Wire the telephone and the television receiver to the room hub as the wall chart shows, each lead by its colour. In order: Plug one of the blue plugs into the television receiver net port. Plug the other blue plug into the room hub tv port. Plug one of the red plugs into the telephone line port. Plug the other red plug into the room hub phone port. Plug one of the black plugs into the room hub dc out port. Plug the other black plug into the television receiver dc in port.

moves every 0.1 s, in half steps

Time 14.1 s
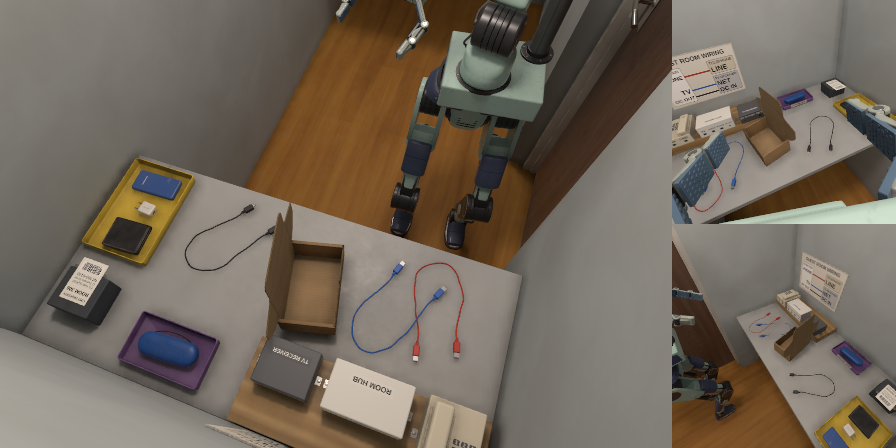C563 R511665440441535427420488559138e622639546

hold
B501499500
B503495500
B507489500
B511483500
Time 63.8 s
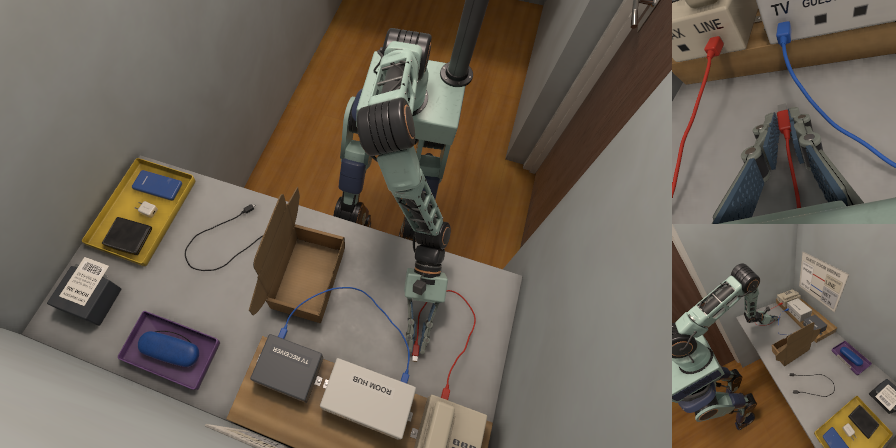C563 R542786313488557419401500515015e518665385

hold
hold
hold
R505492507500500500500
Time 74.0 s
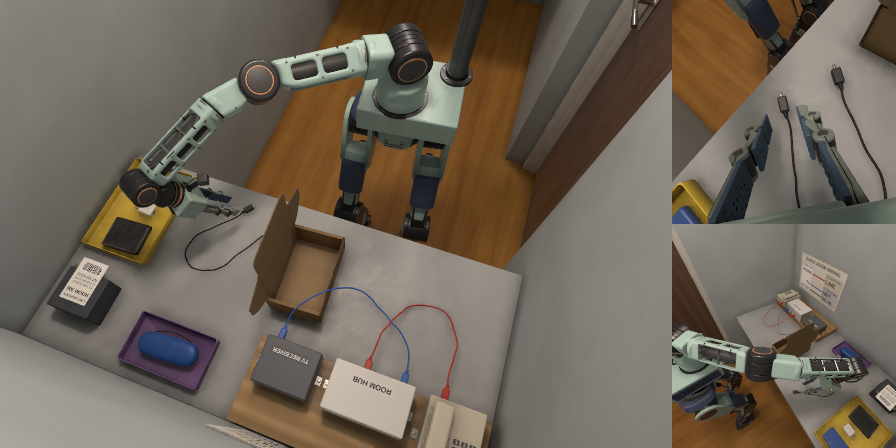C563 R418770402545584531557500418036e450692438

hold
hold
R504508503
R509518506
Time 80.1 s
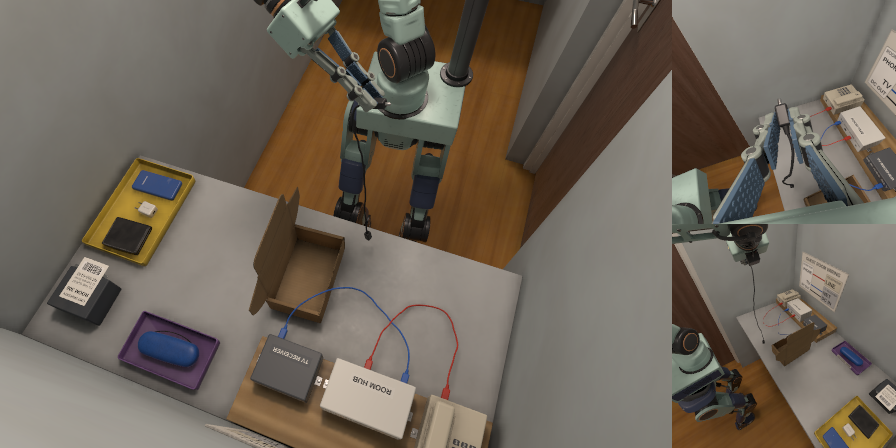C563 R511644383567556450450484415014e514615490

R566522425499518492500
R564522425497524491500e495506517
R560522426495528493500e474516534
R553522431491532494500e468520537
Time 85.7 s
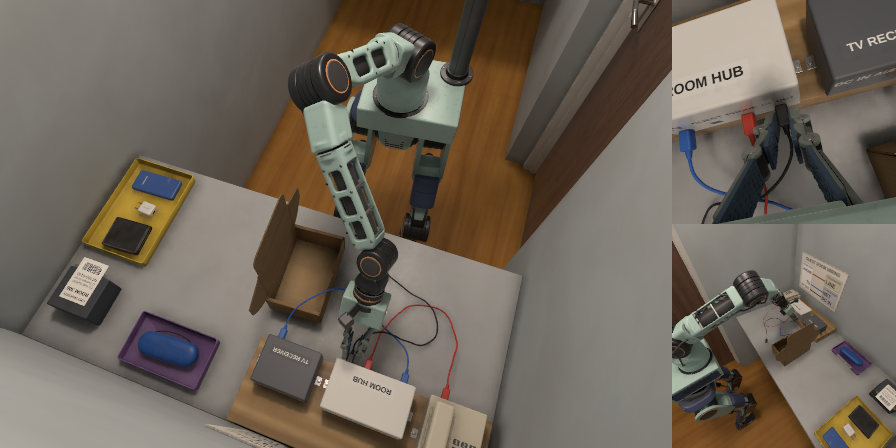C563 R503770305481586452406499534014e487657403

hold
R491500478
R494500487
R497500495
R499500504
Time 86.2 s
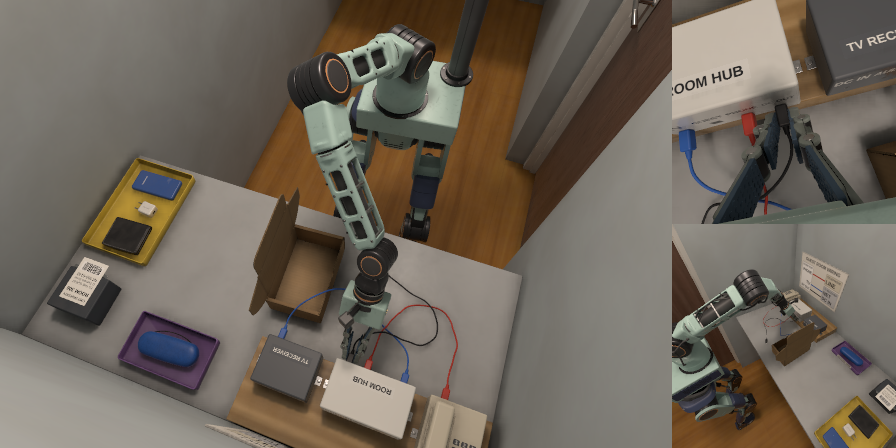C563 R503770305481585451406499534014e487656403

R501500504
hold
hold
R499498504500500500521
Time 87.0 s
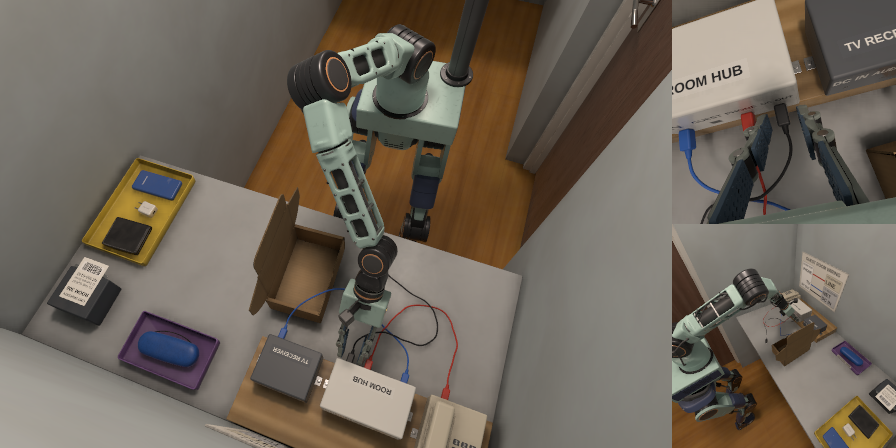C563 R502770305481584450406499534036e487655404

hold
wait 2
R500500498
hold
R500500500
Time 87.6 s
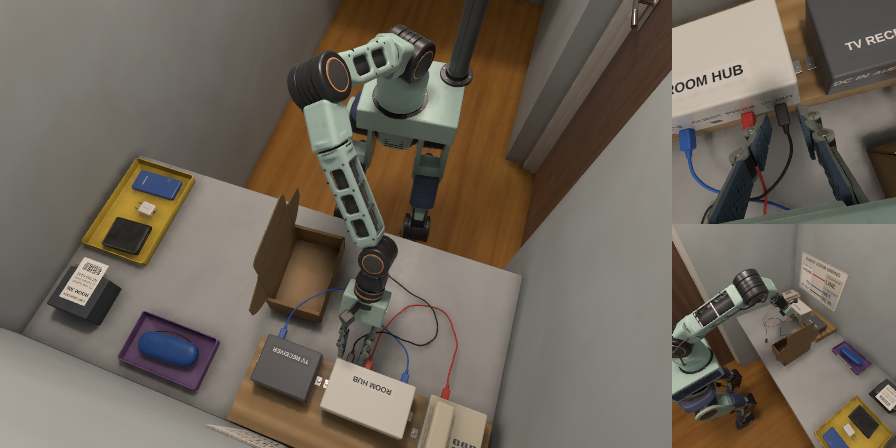C563 R503770305481584450406499534036e487656404

hold
hold
R502490502
R503480507500502500500
R507472519505516497500
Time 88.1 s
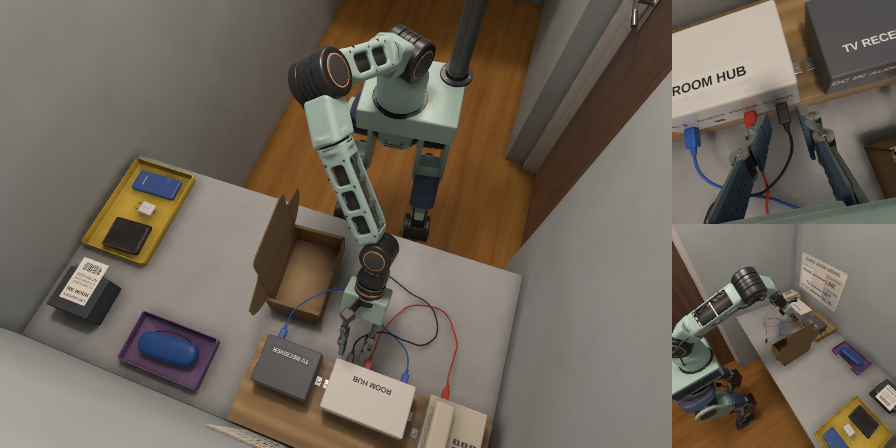C563 R503767306480585450407499536036e488654405

R511470534511532492500
R517476547516548488500
R522484554518560487500
R527492557518566489500e529498480
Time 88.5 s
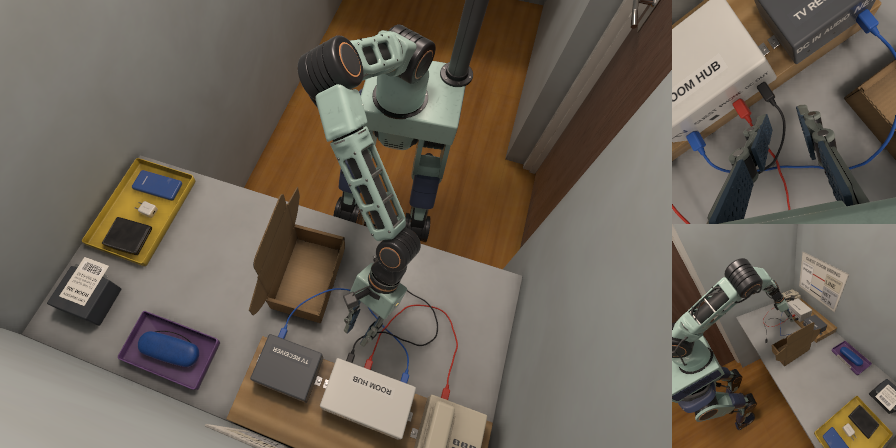C563 R507762317472591469427501568036e493649405

R531496560517570493500e534504475
R533498560519570497500e541508470
R535498558518570501500e543512468
R538498557515570504500e546516465
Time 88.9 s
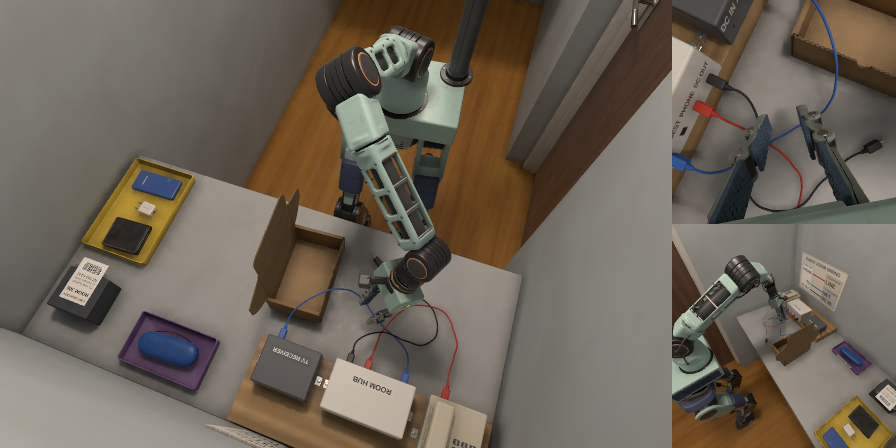C563 R514761330464593497471492595036e501650399

R537500559515572510500e548520465
R534506556514570514500
R533510550514566516500
R529516545511566520500
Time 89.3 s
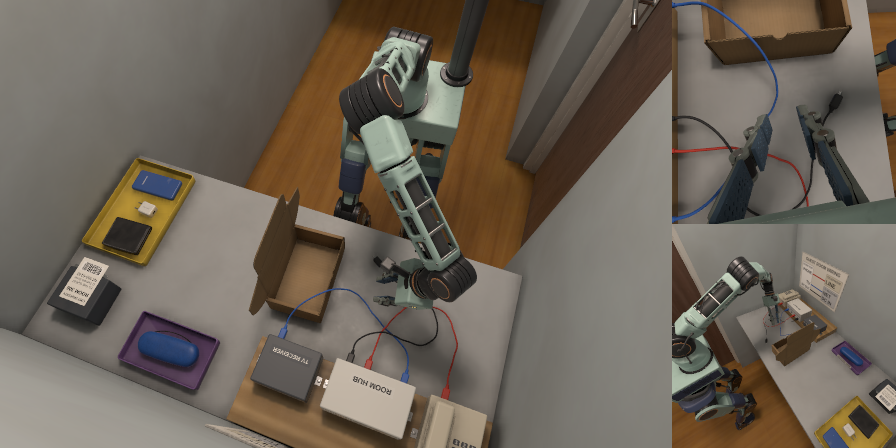C563 R522762341460588526524483595036e511656391

R527522545510566526500
R524532540511562530500
R521538534511560532500
R517540531511556534500
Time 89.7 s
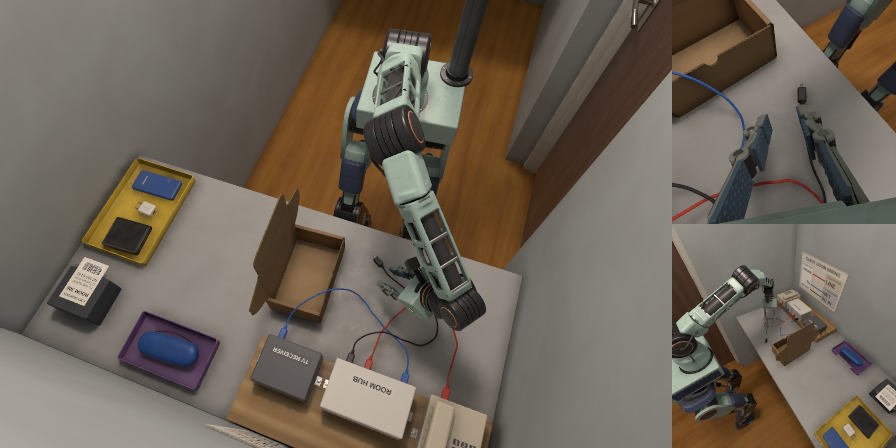C563 R527769350459575552568488572036e522668383

R515538531511552534500
R513530522508538528500e540560480
R508520513503522519500e546528489
R505508507500510510500e533506497
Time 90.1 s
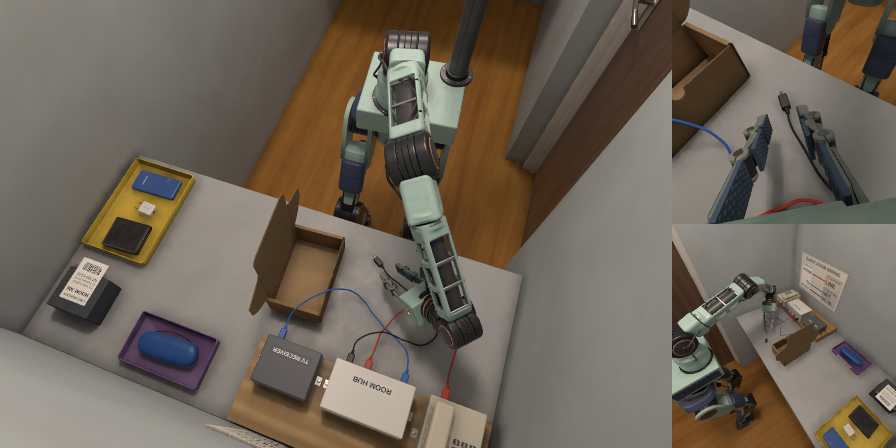C563 R529774354460564565585500552036e531681378

R502502502e512500500
hold
hold
R495506507500498498500
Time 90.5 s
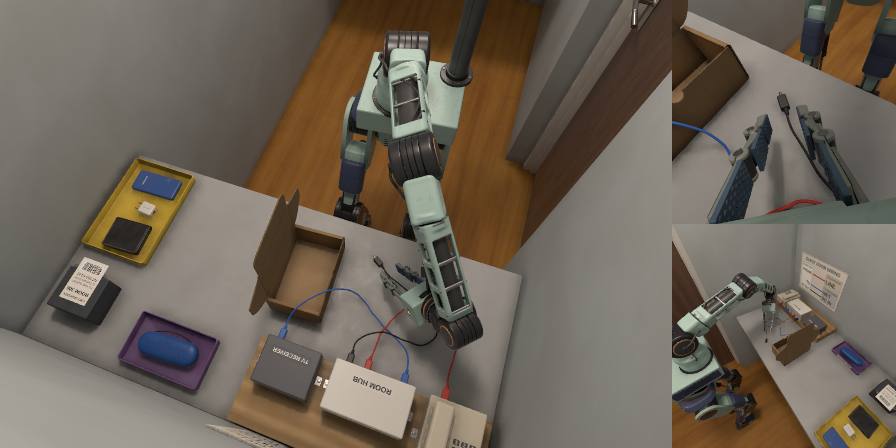C563 R529774354460564566585500552036e532681378

R492512515500496498500
R483520528500492500500
R480528537500488500500
R478530537502488500500e497484504
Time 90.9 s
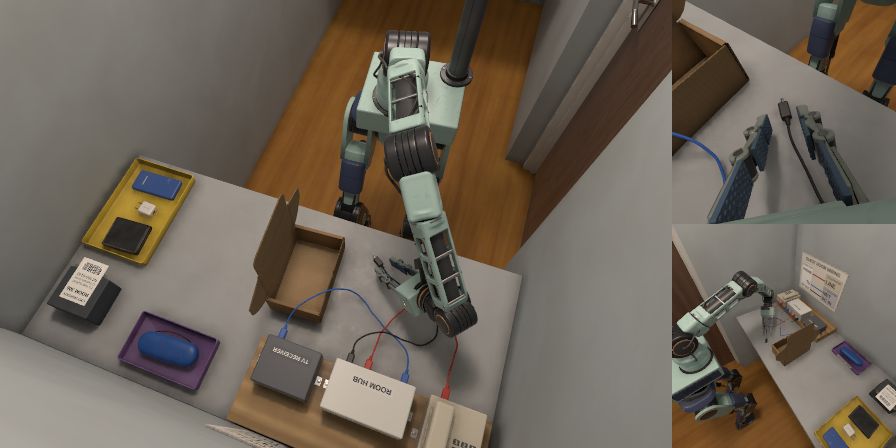C563 R526779360457564563582500557036e530678379

R481528531502490500500e502490502
R489524520e502494502
R492520513
R495516507
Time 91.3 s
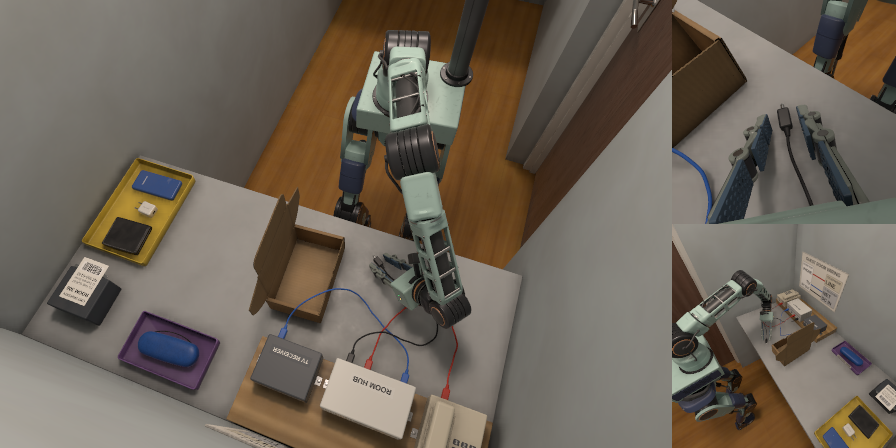C563 R523784365454563562580499560036e531677379

R497510504
R498506502
R498506502500500498464
hold
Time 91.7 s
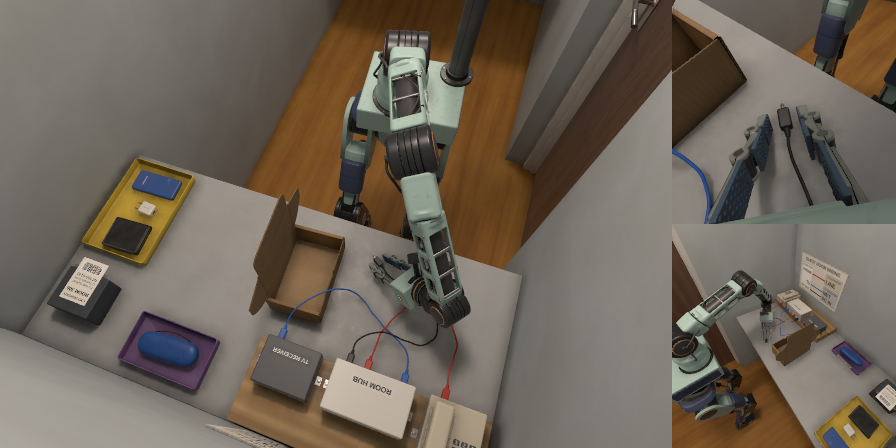C563 R522785365454564562580500561032e531677379

hold
hold
hold
hold
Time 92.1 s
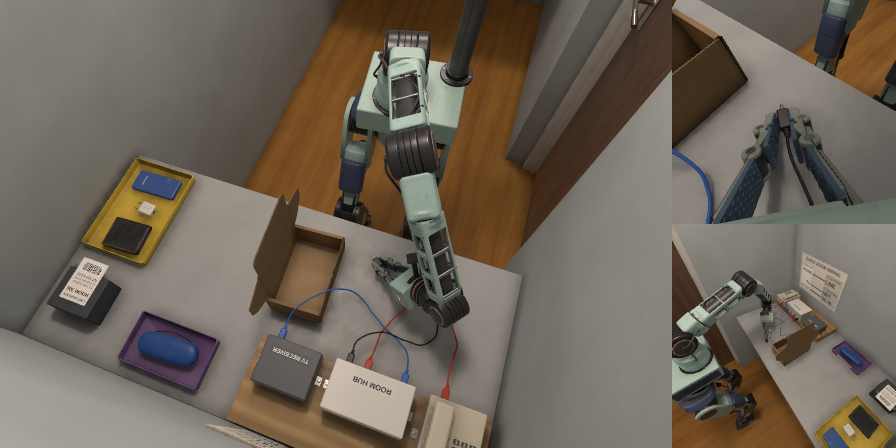C563 R522785365453564562580500561015e530677379

hold
hold
R502492502499490492500
R499476504496478485500
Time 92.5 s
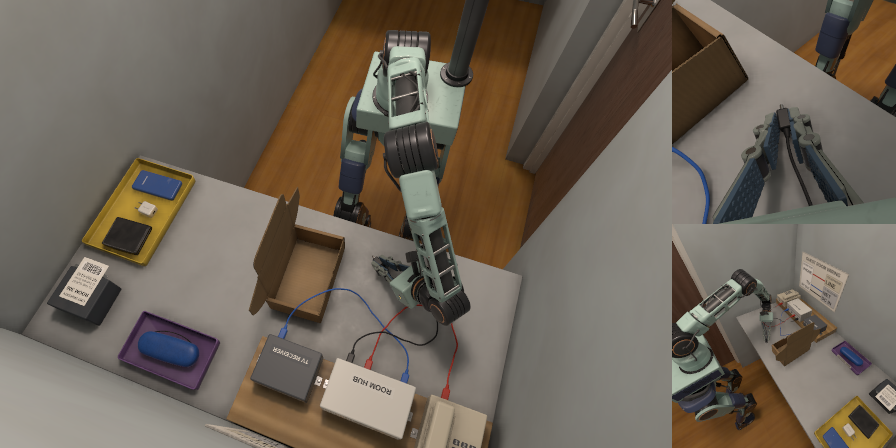C563 R522784366453566559576497565014e530675380

R494454501491464480500
R492438499490452476500
R492430499490444474500
R490430496490440476500
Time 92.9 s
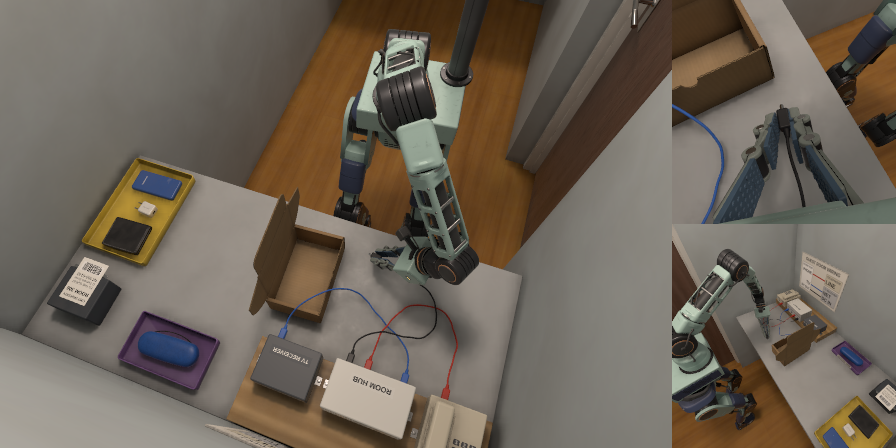C563 R520772366449577538550492586014e526652390

R486438488491440482500
R481450477492440487500
R476464462491438491500
R469474451491436493500
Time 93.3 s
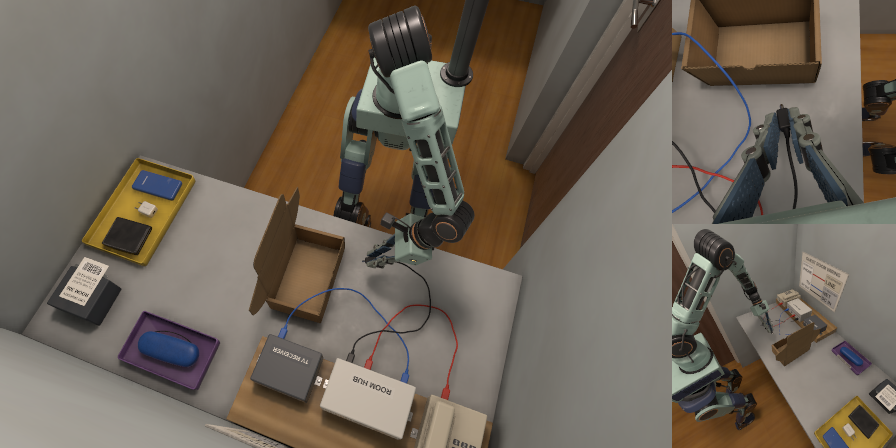C563 R516761361448585507505495600014e522635405

R465482440490436496500
R460488431488436500500
R459492427485436504500
R459494427485436508500e478490521
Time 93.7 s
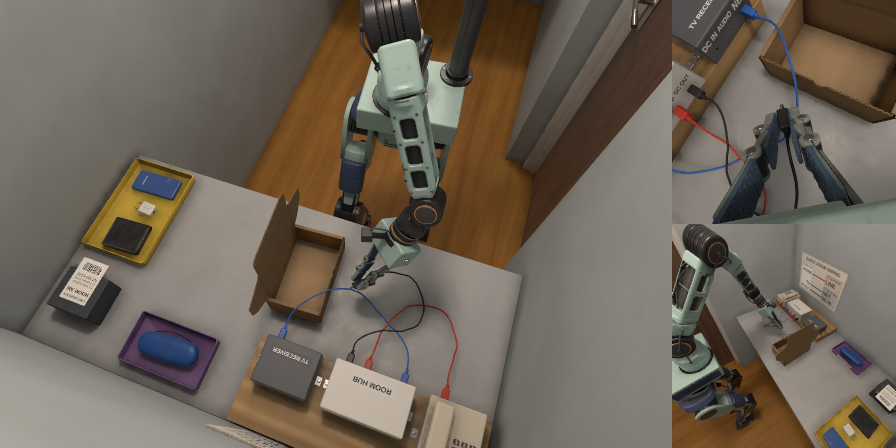C563 R507758344454584472452503587014e519629412

R459492429484438514500e476498512
R459492429483440516500
R460494433483442518500
R458500435482444522500
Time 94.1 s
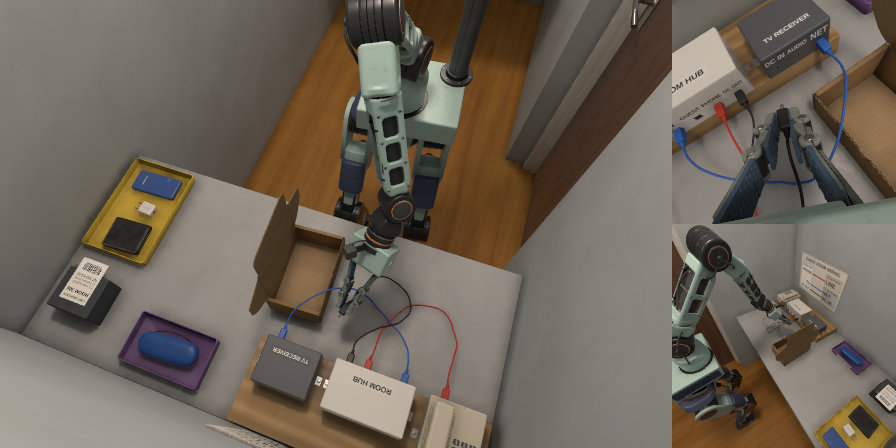C563 R499757330463576447421504561014e512630414

R456510442483454520500
R457520453485464516500
R458536471488478510500
R462546486493490505500
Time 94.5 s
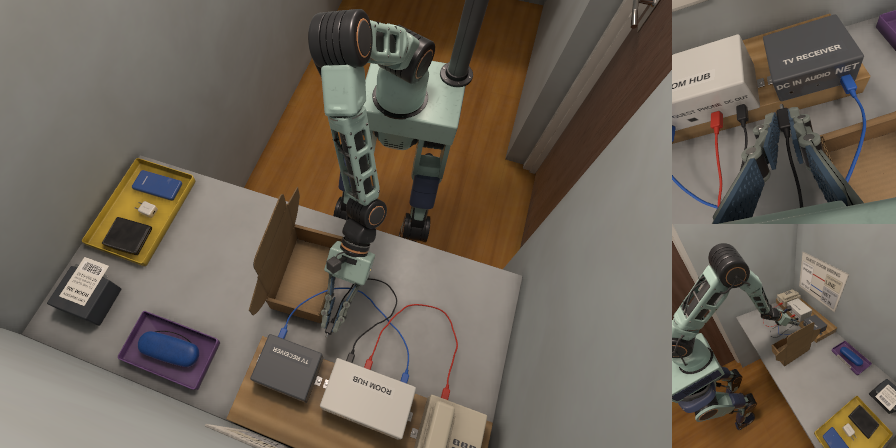C563 R490763321472566430407498536014e498639412

R467542493496496501500
R476532498
R490516500
hold
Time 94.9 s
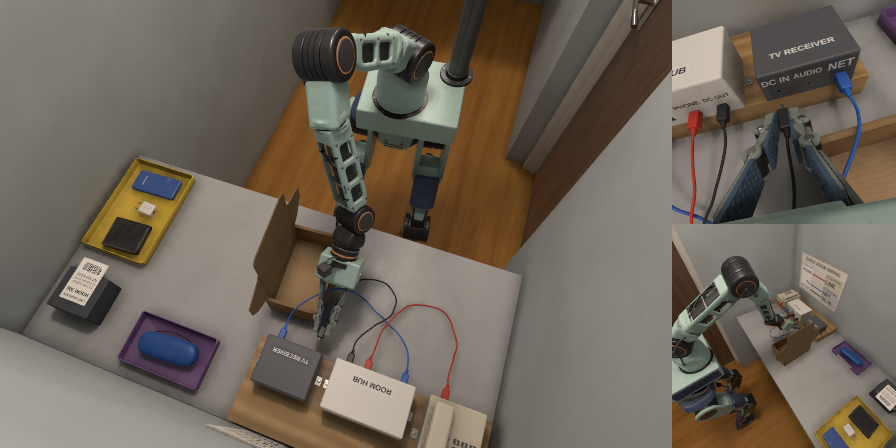C563 R486769320473565429406498534014e490646410

R500500500
hold
hold
R497502493
R496502487498500500500
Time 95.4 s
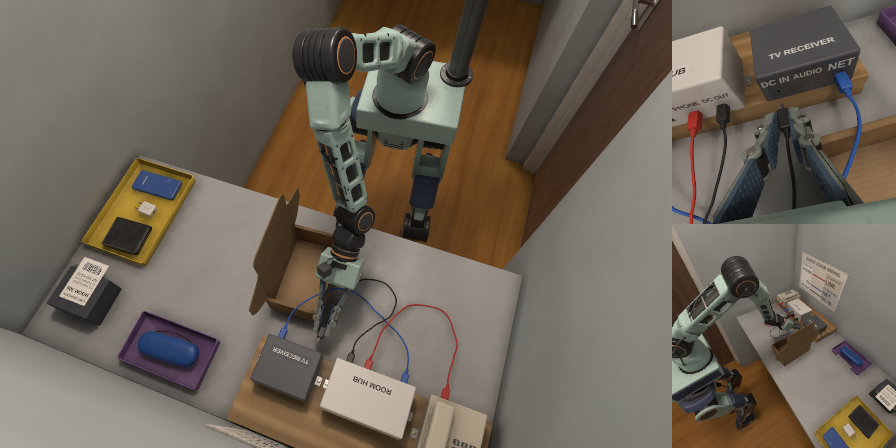C563 R486769320473565429406498534014e490646410

R491504478498498500500
R488504474498498500500
R490504474
R493500479
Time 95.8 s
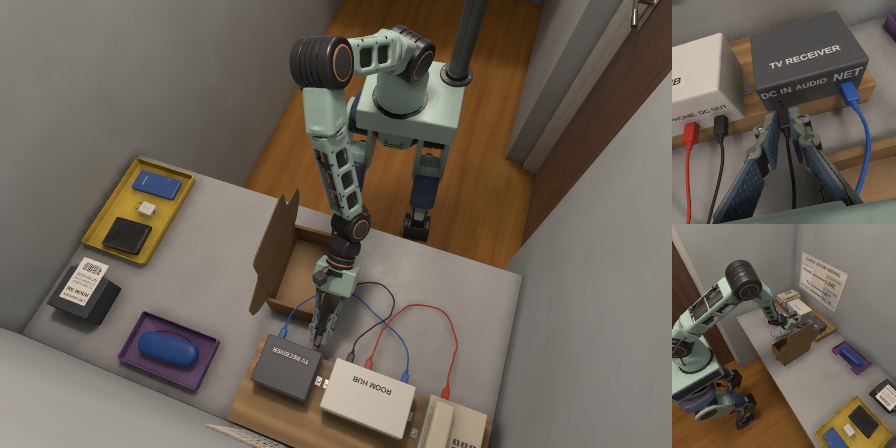C563 R484770315473564428406499534014e489649408

R495498481
R491500478
R490500474498500500500
R489500470
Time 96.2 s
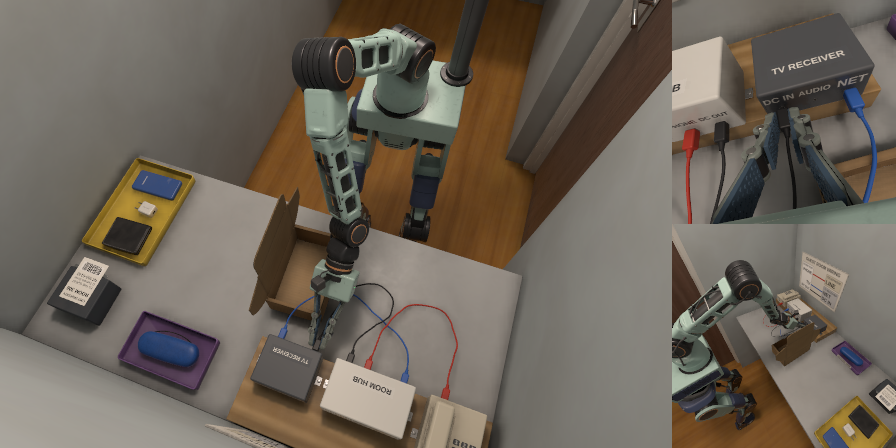C563 R483770312474565429406499534014e490649407

R489500470
R489500470
hold
hold
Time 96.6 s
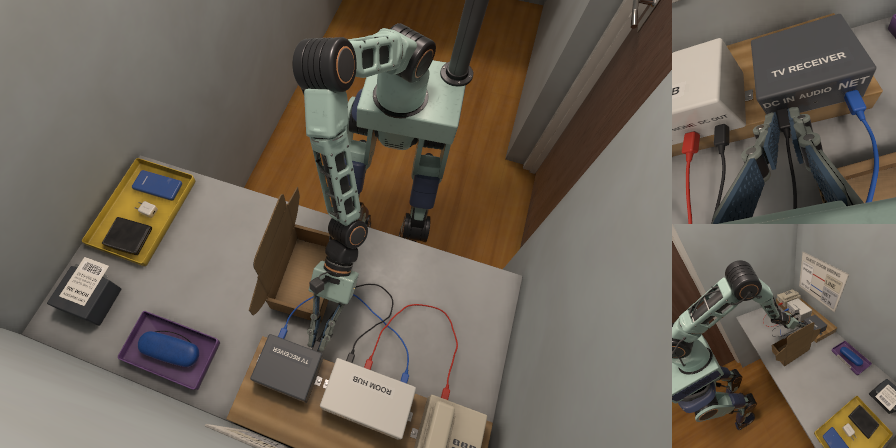C563 R483770312474566429406499534014e490649407

R491500478
R494500487
R499500496
R501500504
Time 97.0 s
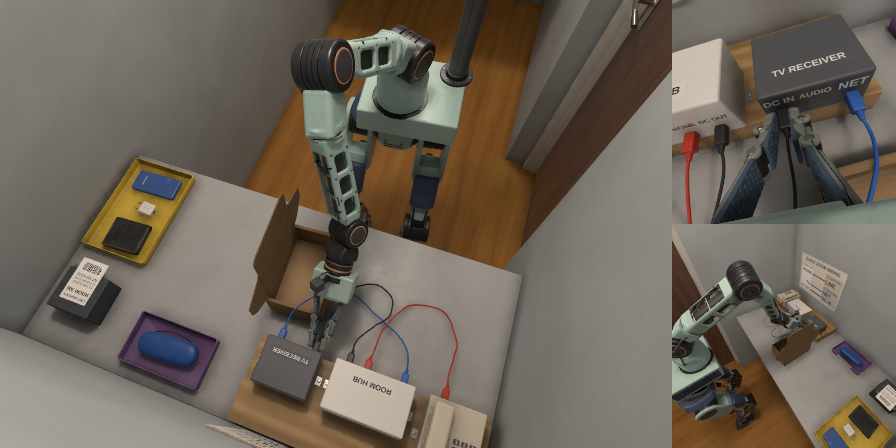C563 R483770312474565428406499534014e489649407

R501500504
hold
hold
R500500500
hold
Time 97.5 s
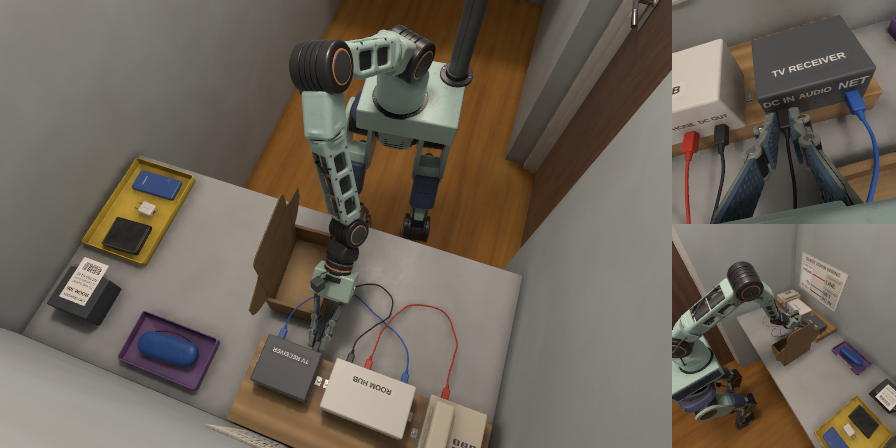C563 R483770312474564428406499534014e489650407

hold
hold
R500500502500500500521
hold
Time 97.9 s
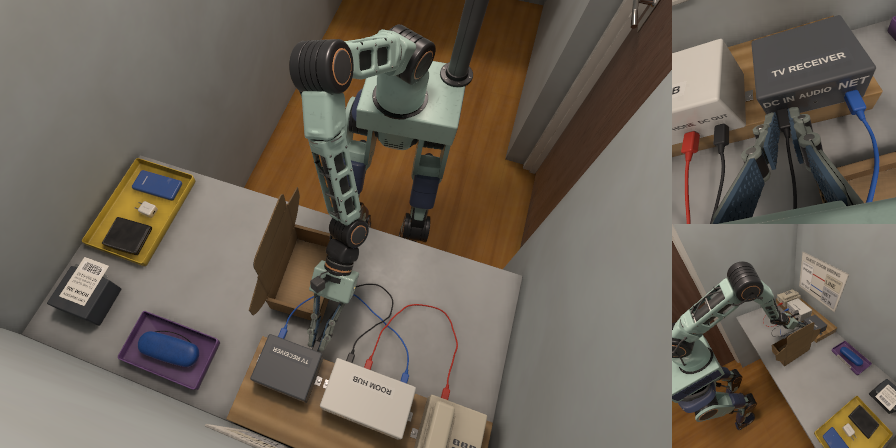C563 R483770312474564428406499534015e489650407

hold
hold
hold
hold
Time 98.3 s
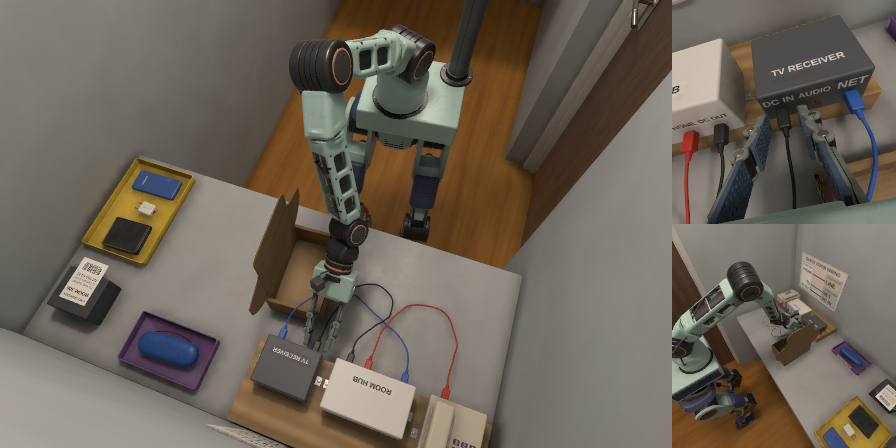C563 R483770312474564428406499534036e489650408

R502492502
R505474509
R507456519
R513436534
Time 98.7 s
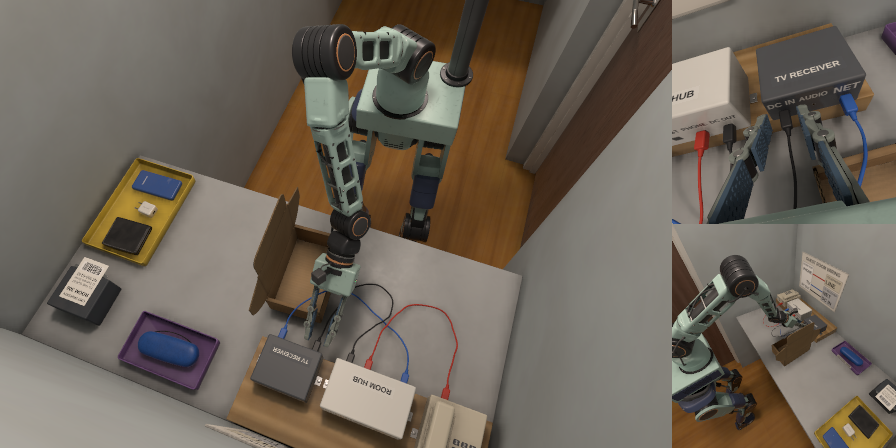C563 R483764314474564428406499534036e490645411

R517428543
R519422549
R517430545
R511450534
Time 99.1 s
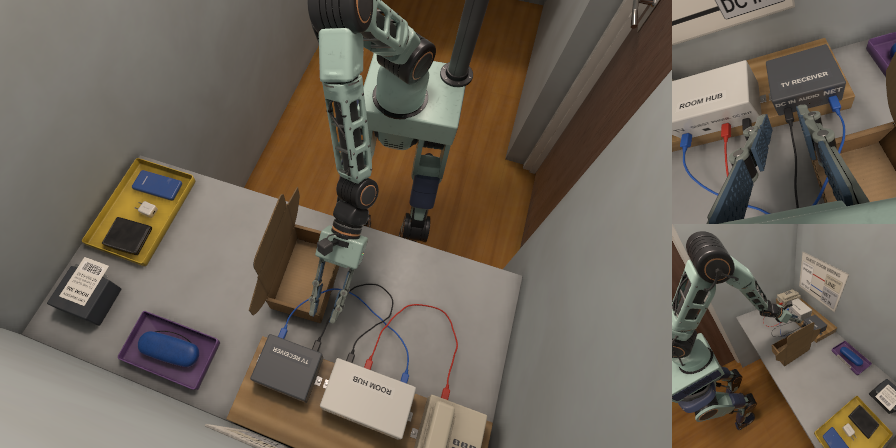C563 R487747325474564428406499534036e498630423

R507472519
R503490507
hold
R498500500
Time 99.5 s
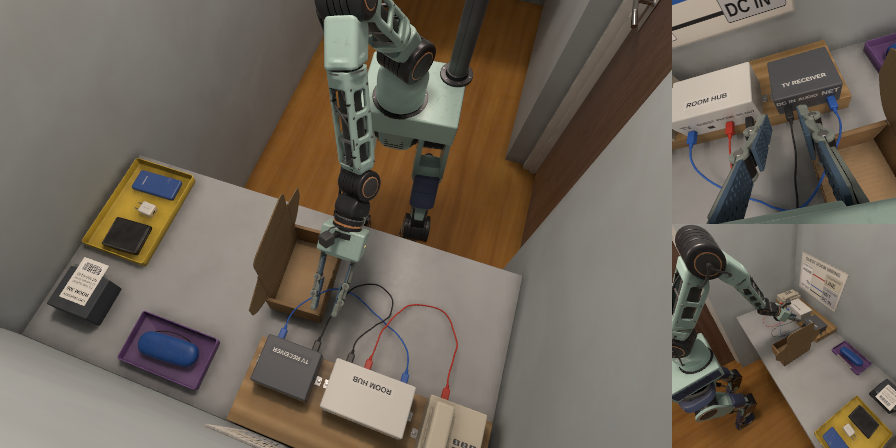C563 R488745326474564428406499534036e500627426

hold
hold
hold
hold
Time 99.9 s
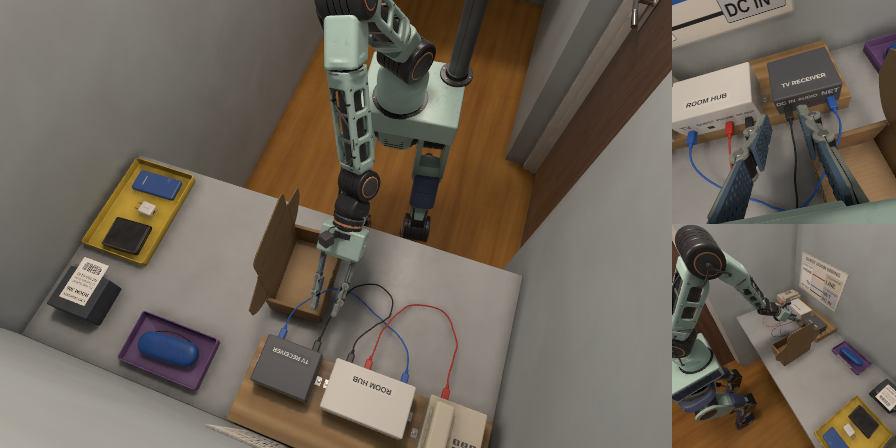C563 R488745327474564428406499534036e500627427

hold
hold
hold
hold
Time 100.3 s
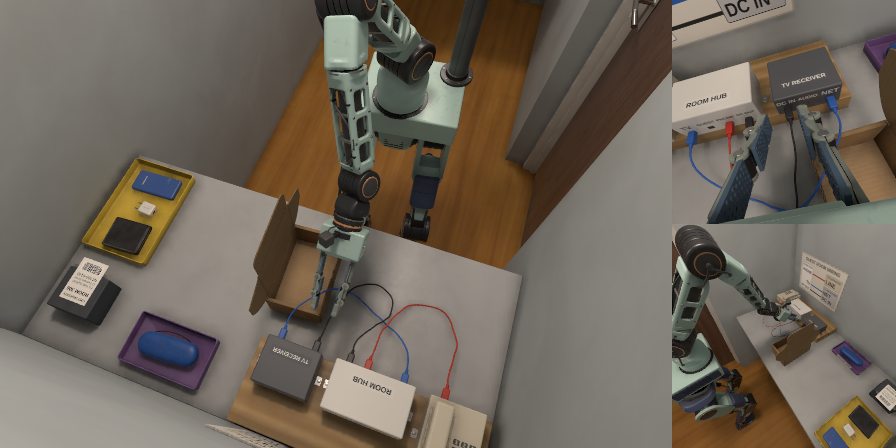C563 R488745327474564428406499534036e500627426

done
